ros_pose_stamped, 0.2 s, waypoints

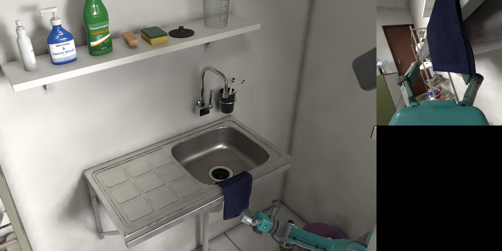R 868 145 716, 50 71 50, 87 -41 -29, 87. Camera 87 851 1790, 71 -44 -54, -54 -84 -2
pose: {position: {x: 0.8681, y: 0.1452, z: 0.7160}, orientation: {x: -0.476, y: -0.152, z: -0.691, w: 0.522}}
gripper: {position: 0.0874}

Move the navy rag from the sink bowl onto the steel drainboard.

pose: {position: {x: 0.8680, y: 0.1459, z: 0.7157}, orientation: {x: -0.476, y: -0.151, z: -0.691, w: 0.522}}
gripper: {position: 0.0474}
